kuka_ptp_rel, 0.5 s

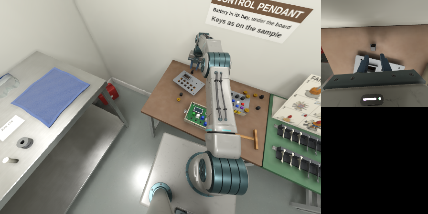R joints -15 74 -2 41 2 66 17, 745 176 71, -1 0 -100, -6 -100 0, 32. Torso joints 572. Base. Camera -15 172 785, 45 16 -88, 33 -94 0

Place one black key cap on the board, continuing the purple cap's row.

PTP_REL {A1 0.29, A2 4.81, A3 -0.01, A4 -6.02, A5 0.12, A6 1.30, A7 0.49}
